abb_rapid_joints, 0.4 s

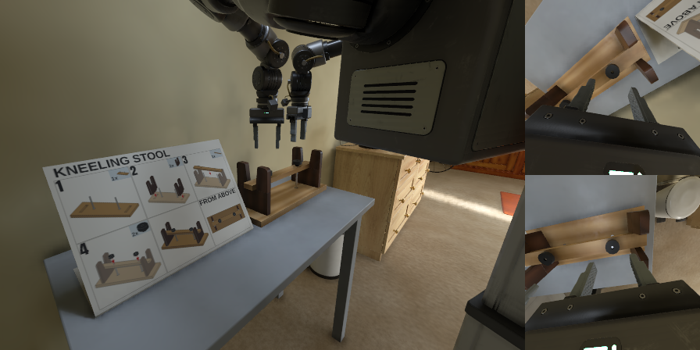R joints 102 2 -117 63 -72 22 127, 622 -92 237, 0 0 -100, 42 -91 0, 60. L joints 109 6 -122 89 -61 19 -35, 550 84 236, 0 0 -100, 47 88 0, 60. Torso joints 784. Base. Camera -156 438 393, 86 -41 -32, -43 -90 0
T_ROB_R: MoveAbsJ [101.9,2.1,-116.7,63.3,-71.5,22.3,127.1], vmax, fine, tool0;
T_ROB_R: g_MoveTo 59.5;
T_ROB_L: MoveAbsJ [108.7,5.9,-121.7,89.1,-60.6,19.2,-35.3], vmax, fine, tool0;
T_ROB_L: g_MoveTo 60.1;
Set_torso [784.2];
Set_base [0.0,0.0,0.0];

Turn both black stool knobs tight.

Stop;
